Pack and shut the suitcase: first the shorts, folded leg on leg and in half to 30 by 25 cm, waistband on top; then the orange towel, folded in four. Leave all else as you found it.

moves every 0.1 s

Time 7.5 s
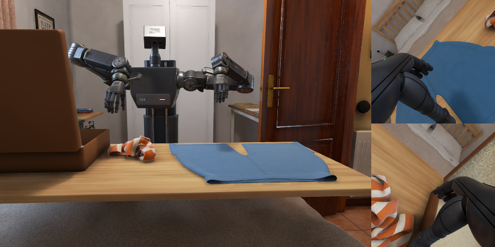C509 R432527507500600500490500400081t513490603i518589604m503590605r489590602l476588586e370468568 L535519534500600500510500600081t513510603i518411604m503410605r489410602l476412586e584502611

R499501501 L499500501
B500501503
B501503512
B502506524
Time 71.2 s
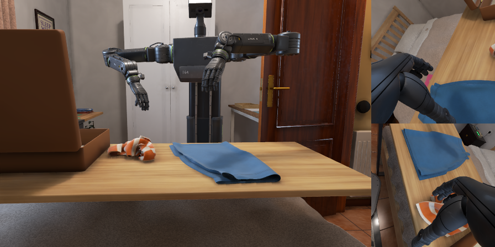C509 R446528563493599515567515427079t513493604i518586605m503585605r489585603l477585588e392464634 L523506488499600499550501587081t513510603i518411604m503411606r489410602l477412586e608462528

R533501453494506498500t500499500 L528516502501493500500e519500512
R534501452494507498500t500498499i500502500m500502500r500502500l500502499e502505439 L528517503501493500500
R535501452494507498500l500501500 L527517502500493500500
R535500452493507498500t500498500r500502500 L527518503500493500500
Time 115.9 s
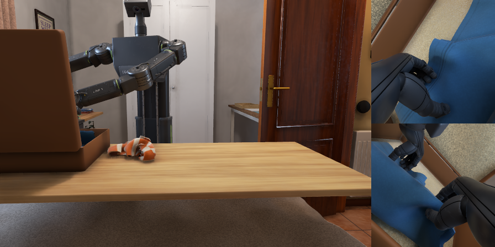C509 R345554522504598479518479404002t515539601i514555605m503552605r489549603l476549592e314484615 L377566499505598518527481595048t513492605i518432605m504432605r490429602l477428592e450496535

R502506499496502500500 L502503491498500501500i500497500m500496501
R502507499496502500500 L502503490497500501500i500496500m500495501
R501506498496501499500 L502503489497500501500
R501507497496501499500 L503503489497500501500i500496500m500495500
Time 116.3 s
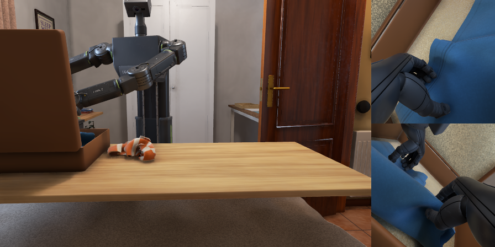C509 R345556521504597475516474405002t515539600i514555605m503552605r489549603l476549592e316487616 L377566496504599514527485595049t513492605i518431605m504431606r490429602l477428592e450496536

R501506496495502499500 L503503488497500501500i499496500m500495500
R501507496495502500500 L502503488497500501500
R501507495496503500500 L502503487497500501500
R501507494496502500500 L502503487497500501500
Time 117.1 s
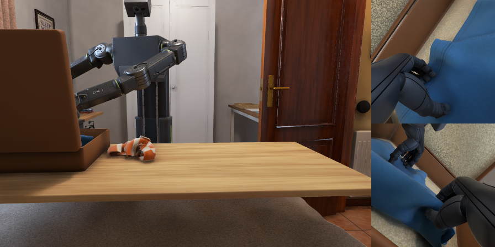C509 R345559517504594466512465407002t515539600i514555605m503552605r489549603l476549592e319496617 L378567487502600507527492596051t513492605i517428605m504429605r490429602l477428592e447495537

R501505494497502500500 L502504489498500501500m500498501
R501504494 L502504490i500499500
R501504495498501500500 L502504492499500501500
Lt500499500i500499500
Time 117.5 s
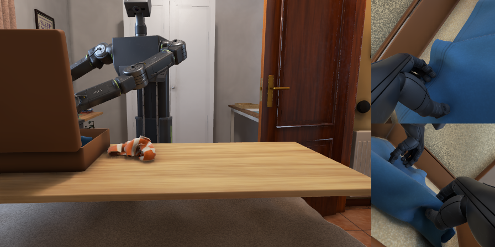C509 R345561515504593463511463408002t515539600i514555605m503552605r489549603l476549592e321499617 L378567484502600505527495596051t513493605i517429605m504429605r490429602l477428592e444495539

Lm499497501
hold
Li500499500
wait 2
L502503500
hold
Lt499499499
hold
Rt503524485i503476491
R501500501501500500500t503524486i503477491m500490496 Lt500499500m500497500
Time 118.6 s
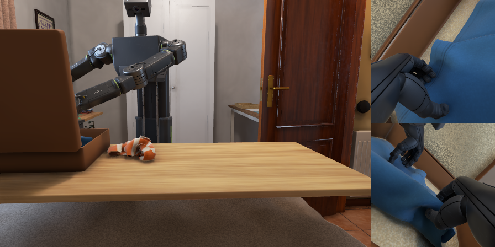C509 R345561514504593462511462408002t515539600i513555605m503552605r489549603l476549592e321500617 L378567483501600504527495596050t512492604i518429605m503430605r490429602l477428592e444495540

R501500502502500500500t502522488i503478492m500491497
Rt500511495i503484495m500494498r500500499l500502500
R501500501502500500500t497493502i502495498m501501499r500505499l500506500 Lt500499501
R501500501502500500500t497486503i503499499m501503500r500506500l500507500
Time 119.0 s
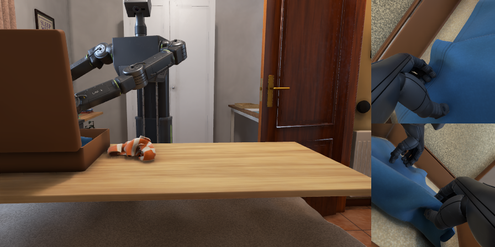C509 R345561515504593464511464407004t516537602i516555606m503552605r489550602l476551592e321498616 L378567483501600505527495596050t512492604i518429605m503429605r490429602l477428592e444495540

R501499501502500500500t497485503i502500500m501504500r501507500l501506500 Lt501499501
R501498501502500500500t498485502i501505501m500506501r501506500l501506500
R502498501502500501500t499491500m500504500 Lm499497501
R501498501502500501500t500495500i500505500m500505500r500505500l500505500
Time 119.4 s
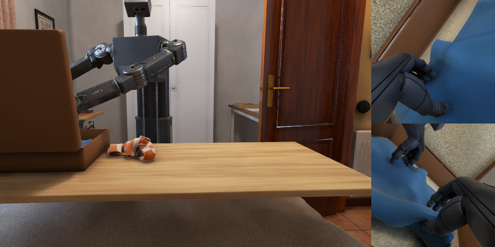C509 R345560515504594467511466406026t512519605i518557606m504558605r490558602l477559592e320496615 L378567483501600505527495596050t513491605i518429605m503429605r490429602l477428592e444495540

R501498501502500501500t500499500m500502500r500503500 Li501499501
R501498501502500500500t500497500i500505500m500505500r500505500l500506500 Lt500500499m500497501
R501496500502500500500l500504500 L502502500t500501499m500496501r500499501l500499500
R501495499504500500500t500496500i500505500m500505500r500505500l500505500 L502500500i500498500
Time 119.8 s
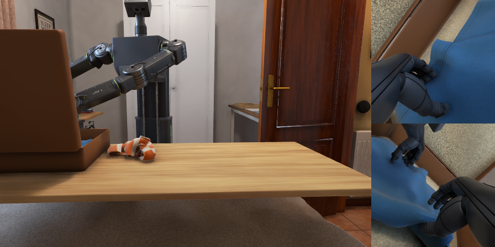C509 R345559515503595469511469406034t512516605i518562606m504562605r490563602l477565592e319495615 L378567483501600504527495596050t513492604i518429606m503429605r490429602l477427592e444495540

R501492499505500501500r500503500 L502497500t500503500i500497500m500495501r500498500l500498500
R501489499506500501500t501497500i500504500m500504500r500504500l500504500 L501494500t500502500i500496500
R501486500506500501500t501497500i500503500 L501491501t500503500i500495499m500495500r500498500l500498499
R502483500506500501500t500496500i500504500m500504500r500504500l500503500 L501487502500500500500
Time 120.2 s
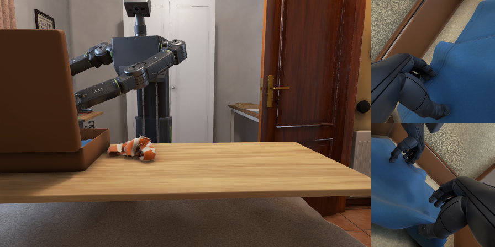C509 R345556515503597475511475404042t513512605i518567606m504567605r490567602l477569592e317490612 L378565483501600505527495596056t512494604i518426606m503424606r489427602l477425592e446494537

R502481500506500501500m500503500l500503500 L501484502t500503500r500497500l500498499
R502480499506500501500t500497500i500503500m500503500r500503500l500503500 L501482501m500501499r500498500
R502480499506500500500t500496500i500504500m500504500r500504500l500504500e494480493 L502480502t500503500i500499500m500500499r500497500l500495498
R502480499506500500500l501501500 L504477504499501500500
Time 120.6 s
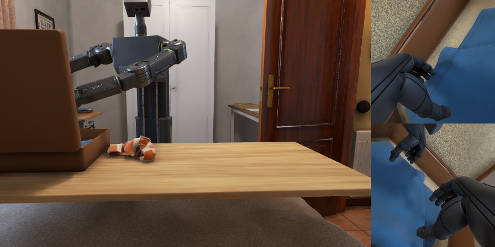C509 R345550515502598481511481402049t512509605i518570606m504570605r490571602l477573592e315485610 L378560483501600505527495596060t512497604i518424605m503423605r489424602l477426592e450493534

R501481500505500500500t500496500i500504500m500504500r500504500l500502500 L506473506499502500500t500503500i500498500m500498500r500497500l499494498e521486481
R501482500505500501500l500502499 L510470510498503501500e527485478
R501482500504500501500t500496500i499504500m500504500r500504500l500504499 L514467513499503501500t500504500i500497500m500497500r500496500l499494498
R502482500504500501500l500503499 L519465516499503501500
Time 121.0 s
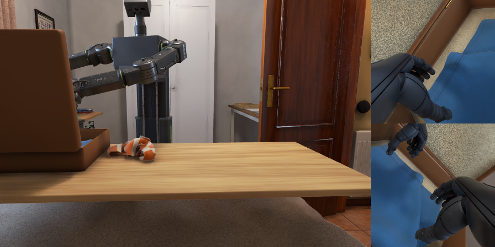C509 R345543514501599487511487401059t512504605i518575606m504575605r490576602l477577591e314480609 L380550486501600502529498596066t512500604i518421605m503421605r489421602l477420590e459489527

R502482501504500501500t500496500i500503500m500504500r500503500l500503499 L522463517499503500500t500503500i500497500m500497500r500497500l500497499
R503482501505500501500r500502500l500502499 L524464519498503500500t500502500i499497500m500497500r500498500l500498499e534481482
R503482501505500500500t500496500i500503500m500503500r500503500l500503499 L525465519499503500500t500503500i499496500m500496500r500497500l500497499e531472482
R503482501504500500500 L526469519499504500500e529464483
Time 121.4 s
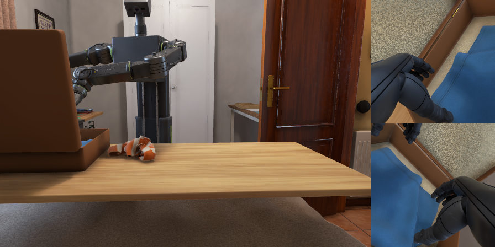C509 R346537515501600492511492401065t512500605i518578606m503579605r490579602l477579590e314478608 L386539490500600500532500595073t512503604i518418605m503418605r489418602l476418589e471483520

R502482501504500500500t500497500i500504500m500503500r500504500l500504498 L527471518500504500500t500503500i500497500m500497500r500497500l500498499e528458485
R503482502504500501500 L529474518501505500500l500498499e527454487
R503482502504500501500t500497500i500503500m500504500r500504500l500503498 L531476518501505500500t500502500i500498500m500498500r500497500l500497499e526453490
R504482502504500501500 L532478517501505499500e527454493
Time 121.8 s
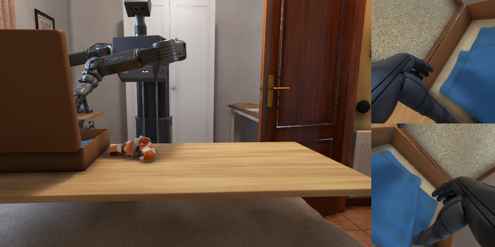C509 R346531515500600497511497401073t512497605i518582606m503582605r490583602l477581589e313475607 L395528496499600499537501593080t512507604i517414605m503414605r489414602l476415588e481469515

R503481502504500501500t500497500i500503500m500504500r500503500l499505498e500494495 L533479517501505499500t501502500i500499500m500498501r500498500l500498499e527457496
R503482502505500501500e500493494 L533482516501504499500m500498500e527460500
R503481502505500501500t500497499i500503499m500503500r500503500l499505498 L532484516501504499500t500502499i500499499m500498500r500498500l500497499e528467501
R504481502504500500500 L531486515501504499500e529477502
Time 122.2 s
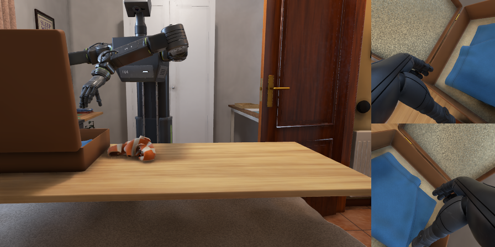C509 R347524516499600502511502401080t512493604i518586605m503586605r490586602l477584588e313473606 L406521502500600499542501591081t513509604i517413605m503412605r489412602l477414587e490456515

R504481502504500500500t501496499i500503499m500503500r500504500l500503498 L528488513i500498499m500498500r500498500e527483503
R504481502504500500500 L526490512501503500500t500501500m500499500
R504484502504500501500m500502500 L520493509
L513496506
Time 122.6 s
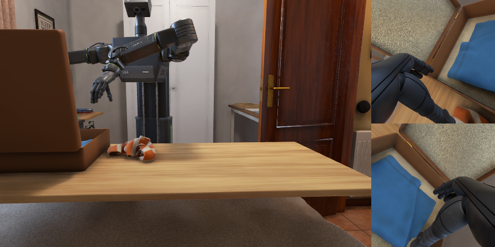C509 R348517516499600507511507401081t513489603i518589604m503589605r489590602l477588586e313472604 L416517506499600499546501589081t512511603i517415605m503410605r489410602l477414587e499453516

R502496502l500499501
hold
R500500501l499500500
Rl500501500
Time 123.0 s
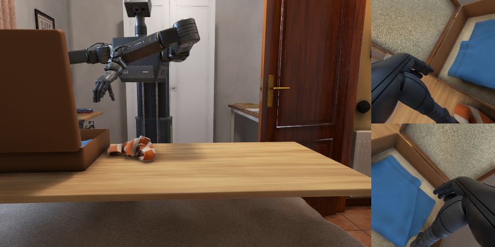C509 R348516517499600509511509401081t513489603i518589604m503589606r489590602l476587586e313471604 L417516507500600500546500589081t513510603i517415605m503410605r489409602l477414587e501452516

hold
B499504506
B497513517
B494524531
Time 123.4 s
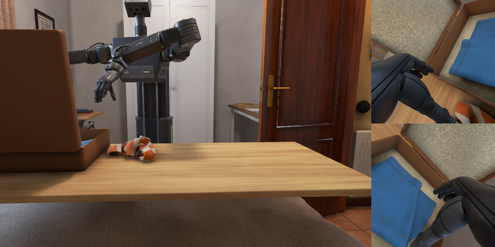C509 R351516515499600508513508401081t513489603i518589604m503589606r489590602l476588586e315471601 L420516506500600500544500590081t513510603i517415605m503410605r489409602l477414587e505452517

B492533544
B490541556
B487549566
B485554573
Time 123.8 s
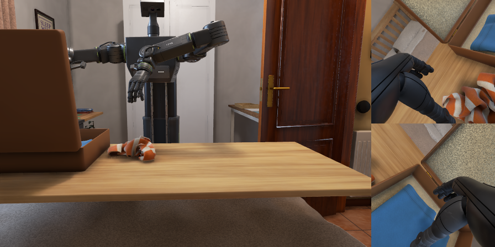C509 R386516502497600508527509404081t513489603i518589604m503589606r489590602l476588586e337471582 L456516504500600500530500595081t513510603i517415605m503410605r489409602l477414587e537452528

B484557577
B483558579
L500500502 B483558579
B484556576
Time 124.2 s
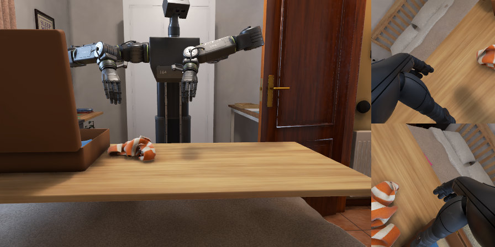C509 R438516494496600508548509413081t513489603i518589604m503589606r489590602l476588586e372471561 L506516511500600500508500600081t513510603i517415605m503410605r489409602l477414587e579452552

B486551570
B488545562
B490538552
B493529539
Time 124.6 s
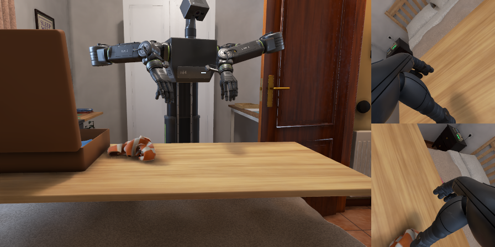C509 R482516496494600506563509423081t513489603i518589604m503589606r489590602l476588586e404471550 L545516526499600499490500600081t513510603i517415605m503410605r489409602l477414587e610452578

B495519526
B498509512
hold
hold
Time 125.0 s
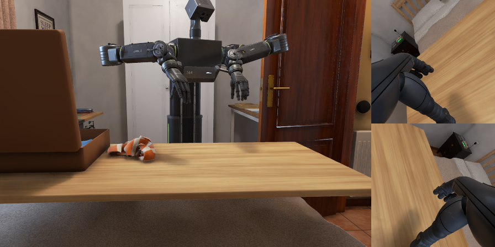C509 R493516498494600506566509426081t513489603i518589604m503589606r489590602l476588586e413471548 L555516530500600499486500599081t513510603i517415605m503410605r489409602l477414587e617452586

hold
hold
hold
hold
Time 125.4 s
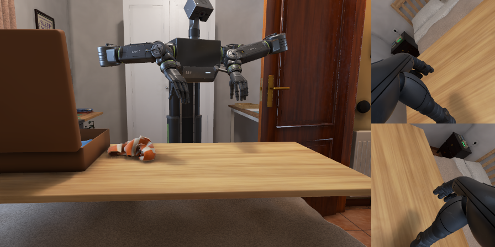C509 R492516498494600506566509426081t513489603i518589604m503589606r489590602l476588586e413471548 L554516530500600500486500599081t513510603i517415605m503410605r489409602l477414587e617452586

hold
hold
R496501506 L498501501500503500500
R493501511 L497501501500506500500
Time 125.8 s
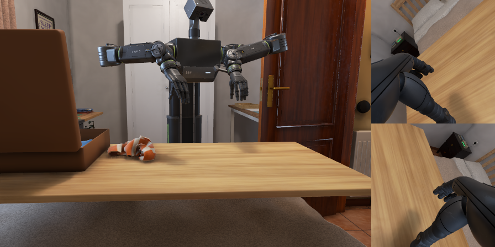C509 R492516498494600506566509426081t513489603i518589604m503589606r489590602l476588586e413471548 L554516530500600500486500599081t513510603i517415605m503410605r489409602l477414587e617452586

R489501517499500499500 L496502502500509500500
R486502519 L495502502500510500500
R484504521499500499500 L494503501500512500500
R482505522499500499500 L493503500500513500500
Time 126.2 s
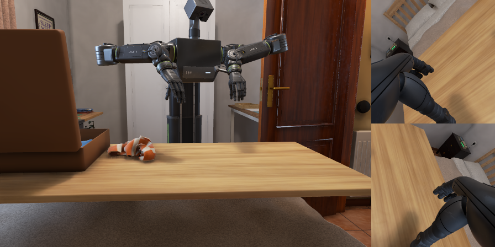C509 R488516503495600505567507426081t513489603i518589604m503589606r489590602l476588586e407470554 L552517530500600500498500600081t513510603i517415605m503410605r489409602l477414587e617452586

R481506524499500499500 L492503500500514500500
R480506526499500498500 L492503501500515500500
R479507527498499498500 L491503501500516501500
R478509528 L491503501500517501500e500495501
